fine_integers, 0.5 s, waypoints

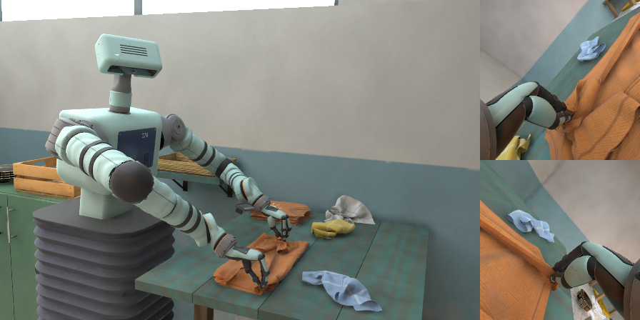R 567 -100 829, 42 0 -91, 91 0 42, 0, tips 12 32 104, 18 42 105, 4 41 105. L 513 227 840, 32 -3 -95, -94 10 -32, 0, tips 14 -31 104, 19 -42 106, 4 -37 103. Base. Camera 945 -1110 1324, -40 90 -16, 91 41 3
56699,-10021,82939,19840,19791,4341,0,1219,3232,10440,1801,4194,10545,415,4136,10528,51296,22731,83989,-19451,21536,-3520,0,1423,-3139,10429,1875,-4241,10564,382,-3683,10289,0,0,0

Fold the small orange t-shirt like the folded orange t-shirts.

56593,-10036,83048,19821,19760,4380,0,1865,7014,8088,1455,1597,8950,418,2776,9703,51197,22701,84114,-19460,21544,-3515,0,1812,-6903,8138,1373,-1424,8877,450,-2823,9723,-14,-34,4
